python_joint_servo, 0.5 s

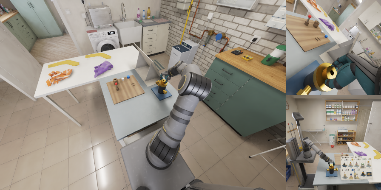R joints 62 34 23 86 24 41 -68, 483 -300 148, 0 0 -100, 99 12 -1, 30, tips 10 17 104, 18 60 105, 3 60 104. Torso joints 577. Base. Head -26 50. Camera 7 123 695, 58 -28 -77, -44 -90 0
arm.servo_j([1.086, 0.588, 0.402, 1.506, 0.421, 0.717, -1.182])
arm.gripper.move(0.030)
arm.move_thumb(0.010, 0.017, 0.104)
arm.move_index(0.018, 0.060, 0.105)
arm.move_middle(0.003, 0.060, 0.104)
torso.move(0.577)
base.move(0.000, 0.000, 0.000)
head.move(-0.454, 0.872)

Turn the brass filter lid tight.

arm.servo_j([0.114, 0.473, -0.538, 1.719, -0.055, 0.417, 0.484])
arm.gripper.move(0.015)
arm.move_thumb(0.015, 0.026, 0.103)
arm.move_index(0.018, 0.054, 0.104)
arm.move_middle(0.003, 0.060, 0.105)
head.move(-0.452, 0.872)
